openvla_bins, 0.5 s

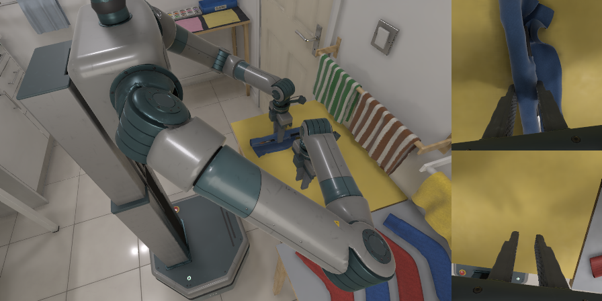R 271 111 887, 9 63 77, 29 72 -63, 27. L 237 -62 1129, 10 63 77, 28 73 -63, 31. Base. Camera 1641, -9 -63 -77

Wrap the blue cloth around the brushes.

128 128 128 128 128 128 54 128 128 132 128 128 128 52 128 128 128
